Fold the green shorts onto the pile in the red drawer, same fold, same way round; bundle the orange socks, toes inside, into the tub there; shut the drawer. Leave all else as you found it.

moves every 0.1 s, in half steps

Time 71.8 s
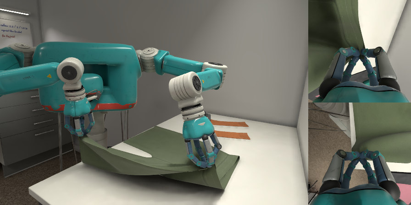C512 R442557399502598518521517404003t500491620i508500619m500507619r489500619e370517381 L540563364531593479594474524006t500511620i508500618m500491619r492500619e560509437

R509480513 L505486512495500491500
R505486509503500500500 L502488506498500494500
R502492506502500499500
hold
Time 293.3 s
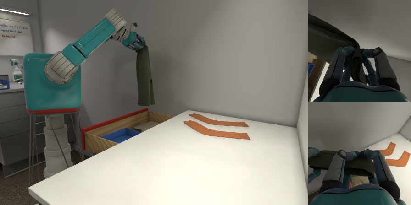C512 R481470588580544541505564423007t500490621i510500621m500510620r489500621e451451495 L471473618588544521514436576007t500510621i512500621m500490620r490500619e364470641

hold
hold
hold
hold
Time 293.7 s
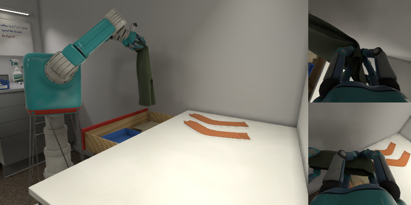C512 R481470588580544541505564423007t500490621i510500621m500510620r489500621e451451495 L471473618588544521514436576007t500510621i512500621m500490620r490500619e364470641

hold
hold
hold
hold
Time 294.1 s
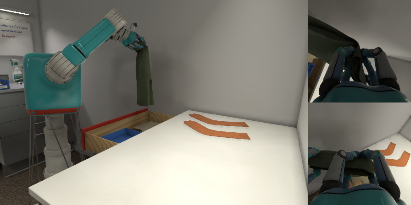C512 R481470588580544541505564423007t500490621i510500621m500510620r489500621e451451495 L471473618588544521514436576007t500510621i512500621m500490620r490500619e364470641

hold
hold
hold
hold
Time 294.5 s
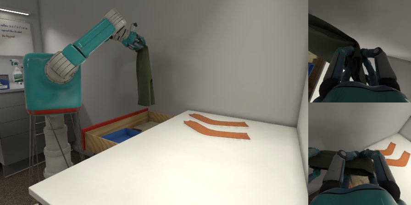C512 R481470588580544541505564423007t500490621i510500621m500510620r489500621e451451495 L471473618588544521514436576007t500510621i512500621m500490620r490500619e364470641

hold
hold
hold
hold
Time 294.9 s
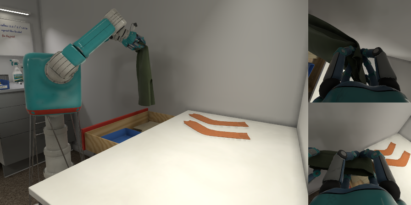C512 R481470588580544541505564423007t500490621i510500621m500510620r489500621e451451495 L471473618588544521514436576007t500510621i512500621m500490620r490500619e364470641

hold
hold
hold
hold
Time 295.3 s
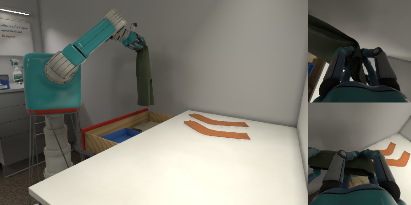C512 R481470588580544541505564423007t500490621i510500621m500510620r489500621e451451495 L471473618588544521514436576007t500510621i512500621m500490620r490500619e364470641

hold
hold
hold
hold
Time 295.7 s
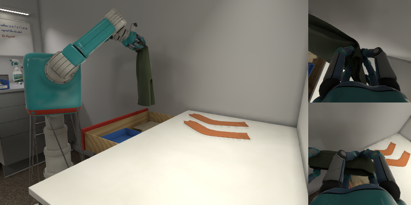C512 R481470588580544541505564423007t500490621i510500621m500510620r489500621e451451495 L471473618588544521514436576007t500510621i512500621m500490620r490500619e364470641

hold
hold
hold
hold
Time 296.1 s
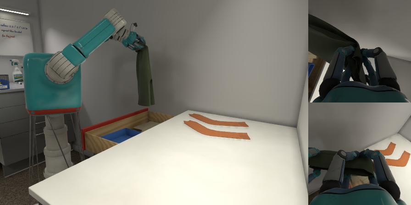C512 R481470588580544541505564423007t500490621i510500621m500510620r489500621e451451495 L471473618588544521514436576007t500510621i512500621m500490620r490500619e364470641

hold
hold
hold
R497496497t500517489i476500483m500477484r524500483 L497496497t500484490i477500484m500522485r521500486
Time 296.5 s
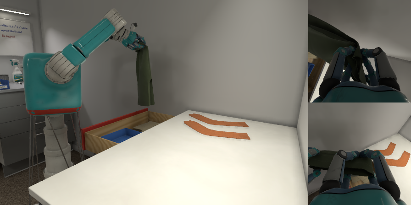C512 R481470588580544541505564423007t500490621i510500621m500510620r489500621e451451495 L471473618588544521514436576007t500510621i512500621m500490620r490500619e364470641

R498496494500498500500t500521484i470500476m500471477r529500476 L498496494500498500500t500480486i471500478m500527479r527500480
R501498492t500522484i470500475m500471476r530500475 L498496491t500479484i470500476m500528477r528500478
R504498489500498500500i470500475m500471476 L498496489500498500500
R504498486502496499500 L498498486
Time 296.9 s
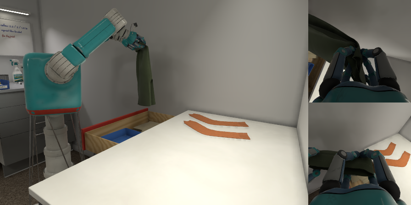C512 R482471587579544542506563423006t500490621i509500620m500510620r490500620e452451493 L471473616587544521513436576006t500510621i511500621m500490619r490500619e365469641

R504498483502496499500 L498498483500496500500
R506500482500496500500 L499498480502496499500
R507500481500494500500 L499498477500496497500
R507502478500494500500 L499500474
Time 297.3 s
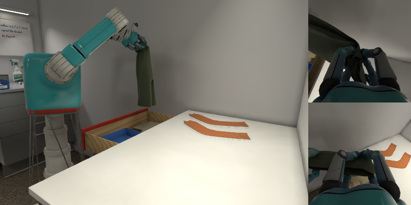C512 R483471584578543545509564424006t500490621i509500620m500510620r490500620e455451488 L471474613587543524511436576006t500510621i511500621m500490619r490500619e367468639

R509500477502494499500 L501498473502496499500
R510500475502492499500 L501498470502494499500
R511502472502492499500 L501500467500494500500
R512502471500492500500 L500500466500494500500
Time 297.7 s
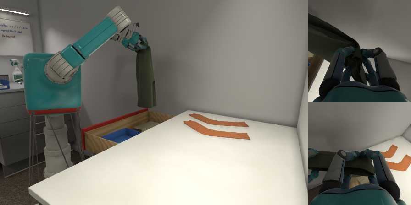C512 R486472579576542550513564425006t500490621i509500620m500510620r490500620e459452481 L472474607586543527508436576006t500510621i511500621m500490619r490500619e371467636

R512502471500492500500 L501500465500494497500
R511502470500492497500 L500500463500494497500
R512502468500492497500 L500500463502494499500m500528478
R512502468502490499500 L502500462502494499500
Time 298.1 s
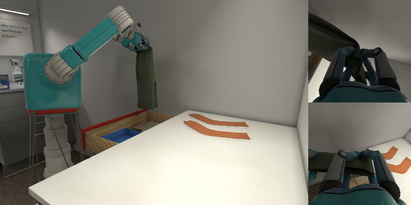C512 R489474573573542554519564426006t500490621i509500620m500510620r490500620e462454472 L472475599585542531504435576006t500510621i511500621m500490619r490500619e375466631

R512502468502490499500 L502500462499494498500
R514502467502490499500 L502500459499494498500
R514504470500490500500 L502500459502494499500
R514504467500490500500 L502500459502494499500
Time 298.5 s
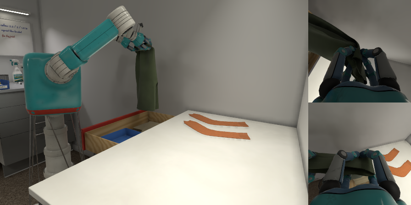C512 R492475566569541560525565428006t500490621i509500620m500510620r490500620e465457462 L473476591584541535500435576006t500510621i511500621m500491619r490500619e381464625

R514502467502492499500 L502502459502494499500
R512502468502492499500 L502500459502494499500e520488465
R514502470502490499500e500508457 L502500459502494499500e518488463
R512504471502490499500 L502500462499494498500e520492465
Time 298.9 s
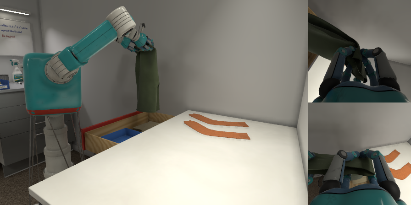C512 R495476560565540565530565430006t500490621i509500620m500510620r490500620e466459452 L474477582583540539495435575006t500510621i511500621m500491619r490500619e385462617

R512502471502492499500 L502500462499494498500
R512504471500492500500 L502502462502494499500
R512502471499492498500 L503500463502494499500
R511500472500492497500 L501500465502494499500
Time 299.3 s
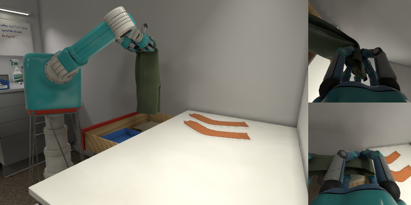C512 R498477554561539569535565433006t500490621i509500620m500510620r490500620e466462444 L475478574581539543491435575006t500510621i511500621m500491619r490500619e389461609

R508502475502492499500 L501500467
R509502477502492499500 L501500470502496499500
R509500479500494500500 L501498470499494498500
R509500479500494500500 L501498470
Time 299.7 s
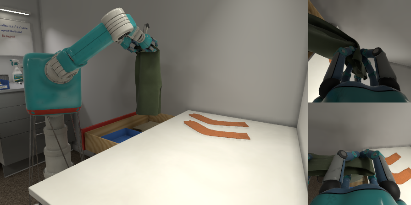C512 R501478549557538573539565435006t500490621i509500620m500510620r490500620e466464438 L476478568580538547488435575006t500510621i511500621m500491619r490500619e393461602

R507502481502494499500 L500498476502496499500
R505502485502494499500 L500500479
R504500486500496500500 L500498482502498499500
R504498489500498500500 L500498484500498500500
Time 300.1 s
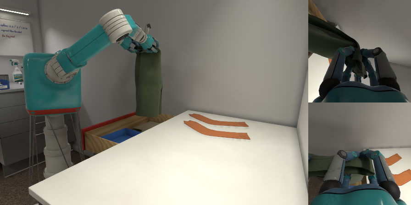C512 R502479545554538575542566437006t500490621i509500620m500510620r490500620e465466433 L477479563579538548486434574006t500510621i511500621m500491619r490500619e394461597

R502498490500498500500 L500498487500498500500
R502498493500498500500 L498498489
R500498494
L497496497
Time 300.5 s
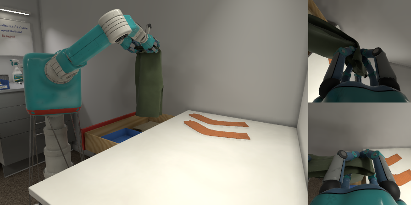C512 R503479544553537576543566438006t500490621i509500620m500510620r490500620e465467432 L477479561578538549485434574006t500510621i511500621m500491619r490500619e395461595

hold
hold
hold
hold
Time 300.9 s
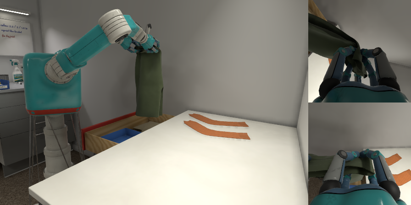C512 R503480544553538576542566438006t500490621i509500620m500510620r490500620e465467432 L477479561578538549485434574006t500510621i511500621m500491619r490500619e395461595

hold
hold
hold
hold
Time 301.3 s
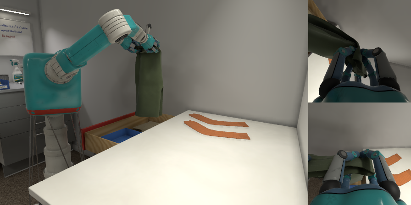C512 R503480544553538576542566438006t500490621i509500620m500510620r490500620e465467432 L477479561578538549485434574006t500510621i511500621m500491619r490500619e395461595

hold
hold
hold
hold
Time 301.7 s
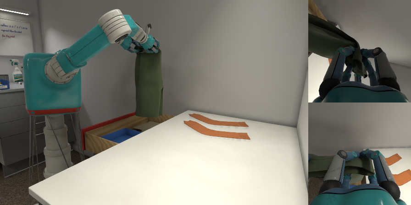C512 R503480544553538576542566438006t500490621i509500620m500510620r490500620e465467432 L477479561578538549485434574006t500510621i511500621m500491619r490500619e395461595

hold
hold
hold
hold
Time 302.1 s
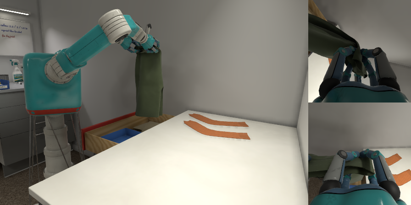C512 R503480544553538576542566438006t500490621i509500620m500510620r490500620e465467432 L477479561578538549485434574006t500510621i511500621m500491619r490500619e395461595

hold
hold
hold
hold
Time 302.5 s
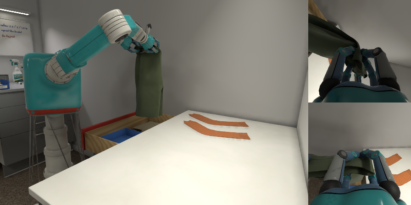C512 R503480544553538576542566438006t500490621i509500620m500510620r490500620e465467432 L477479561578538549485434574006t500510621i511500621m500491619r490500619e395461595

R496496501 L493496501499498498500
R491494502 L489498502
R487494500 L486498502500498497500
R482496497502500499500 L482500500
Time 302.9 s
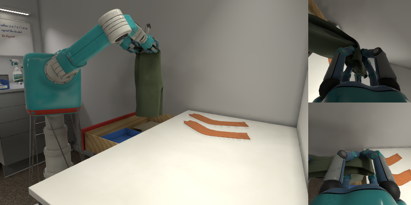C512 R502479545553538576543566438006t500490621i509500620m500510620r490500620e465467432 L475479561578537550484435574006t500510621i511500621m500491619r490500619e395461595

R475498495502502499500 L476502500502498499500
R471500493502504499500 L472506498502498499500
R468502493 L469508498502496499500
R468504493502502499500 L469510498
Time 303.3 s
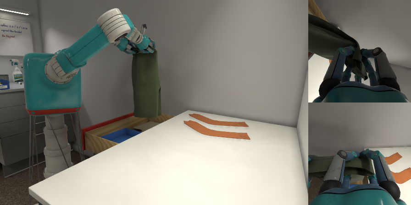C512 R496480544555537575542566438006t500490621i509500620m500510620r490500620e464467431 L470481561578536552482434573006t500510621i511500621m500491619r490500619e394460597

R471506493503504497500 L472512498502498499500
R472506495 L476514500
R476508494502502499500 L479514500500498497500
R479510494 L482514497
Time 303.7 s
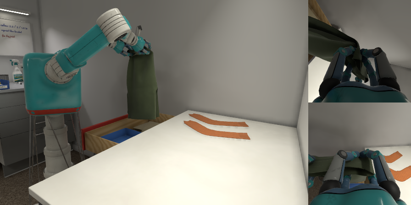C512 R490482543557535575541566438006t500490621i509500620m500510620r490500620e464467430 L465485561578535553480434572006t500510621i511500621m500491619r490500619e394461598

R484514493502502499500 L483514496502500499500
R486514493 L486514496
R488518495502500499500 L489518496502502499500
R488520495502500499500 L489522496e503504500
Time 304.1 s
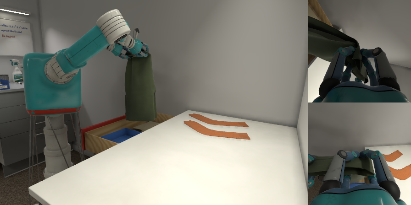C512 R487486542558533575541567438006t500490621i509500620m500510620r490500620e464468429 L463489561578533553480433572006t500510621i511500621m500491619r490500619e394462599

R489522493502500499500 L490524498502500499500e503504500
R490524495502500499500 L492524497502500496500e504506499
R493526495502500499500 L495524497e503504497
R495524497502500499500 L495524497502502499500e502500496
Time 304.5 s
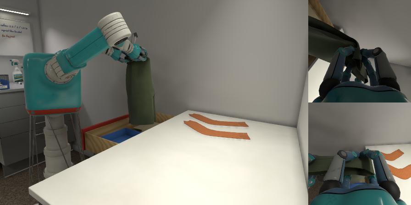C512 R486492541558532575542567439006t500490621i509500620m500510620r490500620e465470429 L462495560579531553479433571006t500510621i511500621m500491619r490500619e395463598

R495518497502500499500 L495520497e499496496
R496514498 L496516498e498494494
R499510498502498499500 L497510500e499496496
R499504498 L497504500
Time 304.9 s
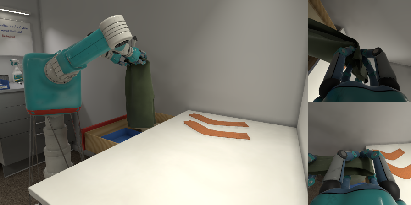C512 R485496540558531575543567440006t500490621i509500620m500510620r490500620e466472429 L461499560579531552479433571006t500510621i511500621m500491619r490500619e395462597

hold
hold
hold
hold
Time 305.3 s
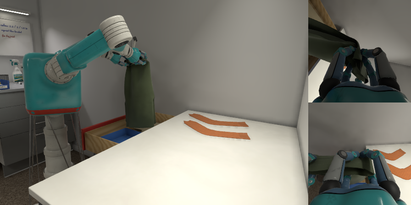C512 R485497540558531576543567440006t500490621i509500620m500510620r490500620e466472429 L461499560579531552479433571006t500510621i511500621m500491619r490500619e395462597

hold
hold
hold
hold
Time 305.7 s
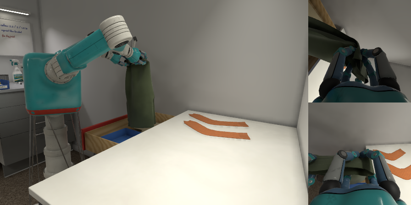C512 R485497540558531576543567440006t500490621i509500620m500510620r490500620e466472429 L461499560579531552479433571006t500510621i511500620m500491619r490500619e395462597

hold
hold
hold
hold
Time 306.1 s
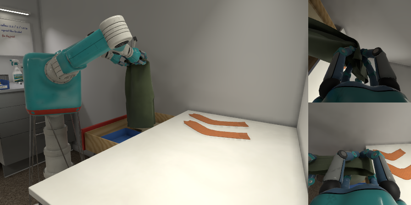C512 R485496540558531576543567440006t500490621i509500620m500510620r490500620e466472429 L461499560579531552479433571006t500510621i511500620m500491619r490500619e395462597

hold
hold
hold
hold
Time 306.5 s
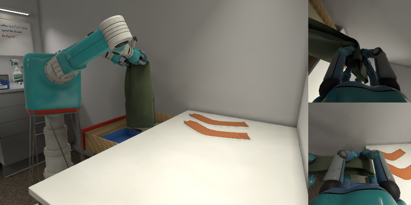C512 R485496540558531576543567440006t500490621i509500620m500510620r490500620e466472429 L461499560579531552479433571006t500510621i511500620m500491619r490500619e395462597

hold
hold
hold
hold
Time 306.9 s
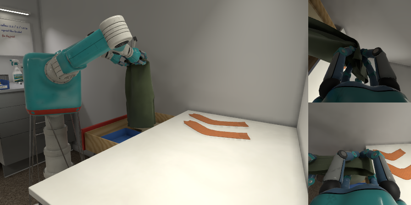C512 R485497540558531576543567440006t500490621i509500620m500510620r490500620e466472429 L461499560579531552479433571006t500510621i511500620m500491619r490500619e395462597

hold
hold
hold
hold
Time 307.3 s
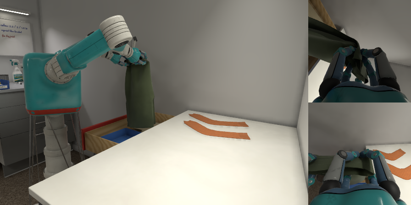C512 R485497540558531576543567440006t500490621i509500620m500510620r490500620e466472429 L461499560579531552479433571006t500510621i511500620m500491619r490500619e395462597

hold
hold
hold
hold
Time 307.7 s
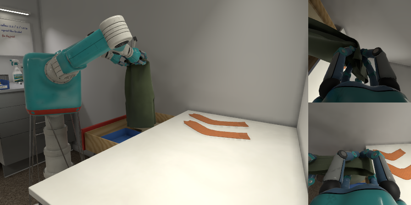C512 R485497540558531576543567440006t500490621i509500620m500510620r490500620e466472429 L461499560579531552479433571006t500510621i511500620m500491619r490500619e395462597

L497496497
R500498500 L497496497502500499500
R503498500502496499500 L496496493502498499500
R506498500502492499500 L497498490502496499500
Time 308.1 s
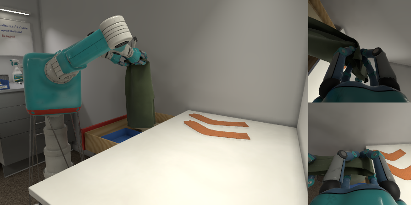C512 R486497541557530576544567440006t500490621i509500620m500510620r490500620e466473428 L461499560579530553479433571006t500510621i511500620m500491619r490500619e395462596

R508500501502490499500 L497500487500496497500
R508500503502488499500 L497502487500496497500e500492476
R508502503502490499500 L497502487502496499500e498486473
R507504502502492499500 L497502487503496497500e499488474
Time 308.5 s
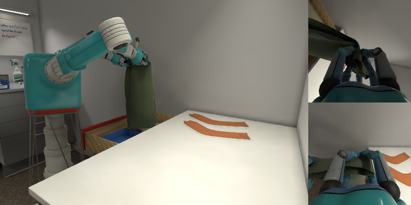C512 R488497542551529581549568445006t500490621i509500620m500510620r490500620e466475426 L461500557578529556475433570006t500510621i511500620m500491619r490500619e396461591

R507504502503494497500 L497506490e502496480
R506506500503494497500 L498506494
R504508502 L500508497502500499500t500479485
R504510502 L500512497
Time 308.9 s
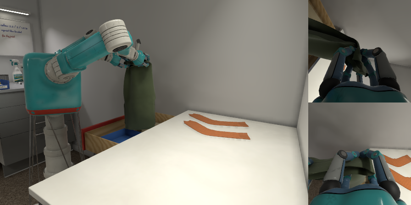C512 R489500542548527583552568448006t500490621i509500620m500510620r490500620e466476425 L461502556578527557474432568005t500510621i511500620m500491619r490500619e396461588

R504516502502500499500 L502518499502500499500
R505520503 L501522502e515526505
R504522505502500499500 L503522503e516532510
R504518505 L501518504502500499500e513528510
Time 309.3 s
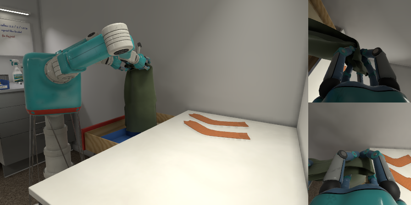C512 R490504543548526584552568448006t500490621i509500620m500510620r490500620e468479426 L462507556578526557473432568005t500510621i511500621m500491619r490500619e399465589

R503512503 L500512503
R501504502 L498506501
R500500500 L497502500
R499498498
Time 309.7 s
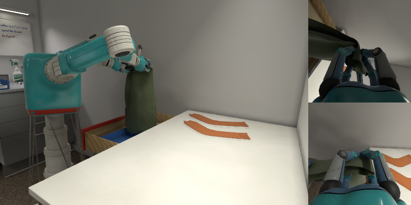C512 R491507544548526584552568449006t500490621i509500620m500510620r490500620e469481427 L463509557578525557473431568005t500509621i511500621m500491619r490500619e400468589

hold
hold
hold
hold
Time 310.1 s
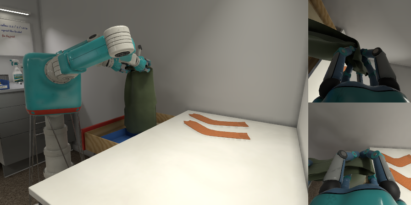C512 R491507544548526584552568449006t500490621i509500620m500510620r490500620e469481427 L463509557578526557473431568005t500510621i511500621m500491619r490500619e400468589

hold
hold
hold
hold
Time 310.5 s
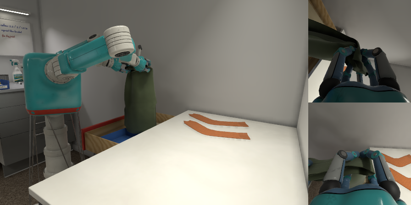C512 R491507544548526584552568449006t500490621i509500620m500510620r490500620e469481427 L463509557578526557473431568005t500510621i511500621m500491619r490500619e400468589

hold
R501496502503502500500 L498498501
R503496503 L500500503499500498500e496490498
R505496506 L502500506e493484495
